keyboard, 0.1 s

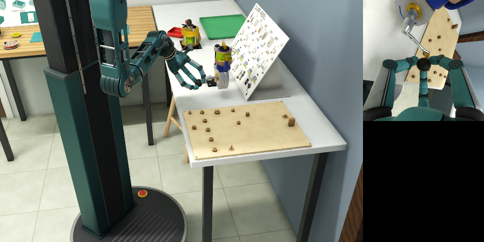R 42 775 1357, 66 70 -26, 8 -41 -91, 22, tips 0 -21 152, 19 11 151, -13 8 151. Base. Camera 883, -2 57 82, 100 3 0

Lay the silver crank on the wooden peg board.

> a2 f1 s7 x15
